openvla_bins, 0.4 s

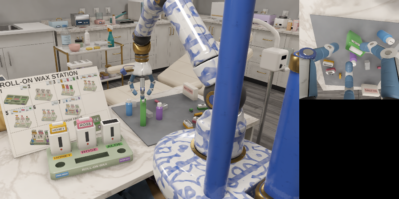R -33 -26 1199, 0 92 39, -6 -39 92, 49, tips 0 -32 146, 28 17 146, -29 17 147. Base. Camera 622, 1 -92 -39

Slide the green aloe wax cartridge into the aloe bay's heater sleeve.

131 137 139 127 138 134 89 128 128 128 128 128 128 128 128 128 128 128 128
